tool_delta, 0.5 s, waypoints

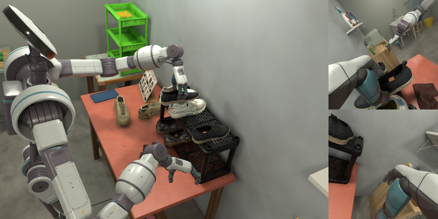R 176 1151 932, 17 99 -1, 98 -17 -5, 108, tips 22 -7 153, 30 122 154, 6 122 154. L 143 942 1388, -1 100 -1, -45 0 89, 39, tips 22 -26 153, 30 -84 154, 6 -87 154. Base. Camera 1399, 4 61 79, 100 -7 0

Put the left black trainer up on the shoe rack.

R500500500500500500501t500500500i500500500m500500500 L417419579500498500485t503479495i500513497m500506498 B500500500
